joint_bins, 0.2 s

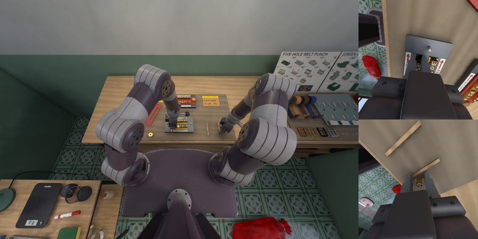R joints 24 15 61 91 13 17 -103, 324 -292 39, -3 9 -100, 91 -42 -7, 34. L joints -28 29 38 98 -8 18 125, 352 45 49, -4 7 -100, 100 0 -4, 15. Torso joints 736. Base. Head 0 62. Camera 6 -1 793, 47 0 -88, 0 -100 0

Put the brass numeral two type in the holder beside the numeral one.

128 129 129 127 129 127 127 93 127 126 132 130 123 120 135 25 128 128 128 128 128 128
